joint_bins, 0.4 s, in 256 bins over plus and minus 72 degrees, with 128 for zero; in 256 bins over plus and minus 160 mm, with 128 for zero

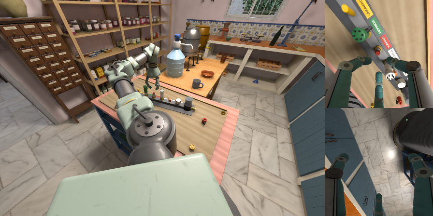R joints 109 69 -86 112 -127 137 84, 396 -380 268, 0 0 -100, 0 100 0, 142, tips 0 -82 147, 71 41 147, -71 41 147. L joints 97 114 -87 71 -138 121 -31, 102 775 148, 0 0 -100, 59 81 0, 40, tips 0 28 147, 24 -14 146, -24 -14 146. Torso joints 358. Base. Head 80 43. Camera 37 83 578, 13 72 -68, 98 -18 0

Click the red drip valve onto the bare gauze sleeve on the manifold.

128 128 128 128 128 128 128 255 128 128 128 128 128 128 128 128 128 123 125 131 156 135 128 119 72 128 128 128 128 128 128 128 128 128 128 128 128 128 128 128
